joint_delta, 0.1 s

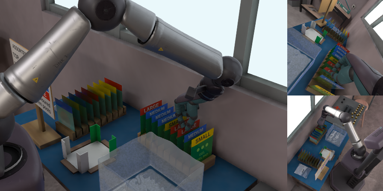R joints 7 50 -9 70 39 80 -130, 583 -20 137, 1 -4 -100, -21 98 -4, 0, tips 16 40 123, 17 55 124, 6 45 63, -10 42 57, -22 42 51. Torso joints 683. Base. Camera 51 -711 707, 43 77 -48, 87 -49 1

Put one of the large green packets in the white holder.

R496468495487496537525500t500504499i501496499m500500500r500500500l500499500 B500500500
